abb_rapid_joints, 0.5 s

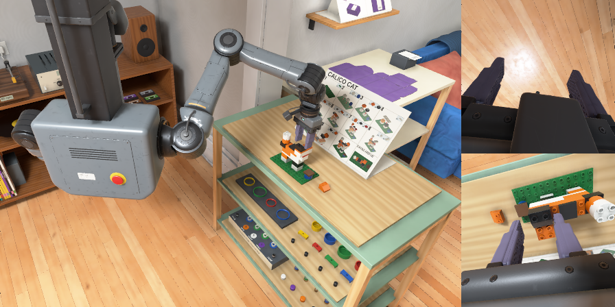R joints 127 12 89 105 73 33 -158, 253 -635 953, 0 0 -100, 81 59 0, 44. L joints 19 -3 -8 82 0 -101 8, 535 176 602, 0 0 -100, 0 -100 0, 94. Torso joints 241. Base. Camera -851 -429 1755, 78 5 -62, 8 -100 2
T_ROB_R: MoveAbsJ [127.3,11.7,88.8,104.6,72.5,33.4,-158.3], vmax, fine, tool0;
T_ROB_R: g_MoveTo 44.3;
T_ROB_L: MoveAbsJ [18.7,-2.6,-7.8,82.1,0.3,-100.9,7.9], vmax, fine, tool0;
T_ROB_L: g_MoveTo 94.0;
Set_torso [241.2];
Set_base [0.0,0.0,0.0];

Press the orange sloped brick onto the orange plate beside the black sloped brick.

T_ROB_R: MoveAbsJ [135.1,19.7,90.0,97.4,69.2,41.7,-129.6], vmax, fine, tool0;
